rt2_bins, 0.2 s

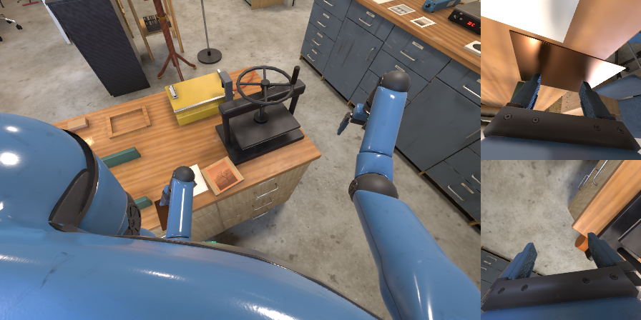R 682 -217 224, 0 0 -100, 0 100 0, 94. L 219 396 -10, -46 32 -83, -58 -82 0, 72. Camera 94 22 822, 48 18 -86, 35 -94 0

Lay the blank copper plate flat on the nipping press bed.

0 128 128 128 128 128 128 0 128 128 140 128 128 128 62
